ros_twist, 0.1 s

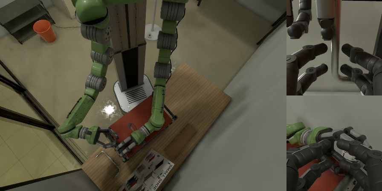R 549 -306 441, 56 83 -4, 83 -56 3, 8, tips 18 -12 146, 18 12 146, -18 15 147, -18 -12 146. L 612 -307 413, 28 -96 0, 1 0 -100, 21, tips 19 18 147, 18 -18 147, -18 -18 146, -18 18 146. Base. Camera 663 -226 1303, -31 16 -94, 38 92 3

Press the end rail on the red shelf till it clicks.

right_twist: {linear: {x: -0.018, y: -0.068, z: 0.078}, angular: {x: 0.00, y: 0.00, z: 0.00}}
right_gripper: {position: 0.009}
right_thumb: {thumb_x: 0.000, thumb_y: -0.015, thumb_z: 0.000}
right_index: {index_x: 0.000, index_y: 0.018, index_z: -0.001}
right_middle: {middle_x: 0.000, middle_y: 0.009, middle_z: -0.003}
right_ring: {ring_x: 0.000, ring_y: -0.020, ring_z: 0.002}
left_twist: {linear: {x: 0.014, y: -0.006, z: -0.009}, angular: {x: 0.00, y: 0.00, z: 0.00}}
left_gripper: {position: 0.021}
left_thumb: {thumb_x: 0.000, thumb_y: 0.000, thumb_z: 0.000}
left_index: {index_x: 0.000, index_y: 0.000, index_z: 0.000}
left_middle: {middle_x: 0.000, middle_y: 0.000, middle_z: 0.000}
left_ring: {ring_x: 0.000, ring_y: 0.000, ring_z: 0.000}
cmd_vel: {linear: {x: 0.000, y: 0.000}, angular: {z: 0.00}}
